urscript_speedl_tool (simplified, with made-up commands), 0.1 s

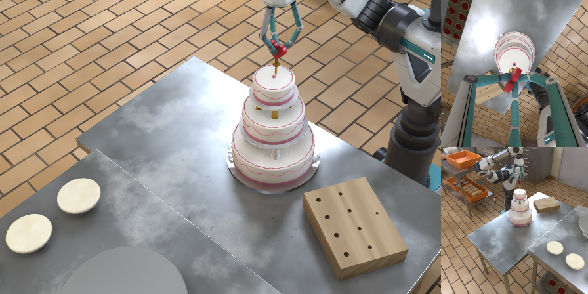R 95 869 1111, 0 100 0, 69 0 72, 3, tips 0 -13 198, 4 3 197, -3 4 196. Base. Camera 1292, -4 74 67, 100 6 0

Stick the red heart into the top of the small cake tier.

speedl(in_tool([0.005, -0.002, -0.002, 0.00, 0.00, 0.00]), a=5)
rq_move(178)
set_thumb([0.000, 0.000, 0.000])
set_index([0.000, 0.000, 0.000])
set_middle([-0.010, -0.002, 0.010])
set_base([0.000, 0.000, 0.00])
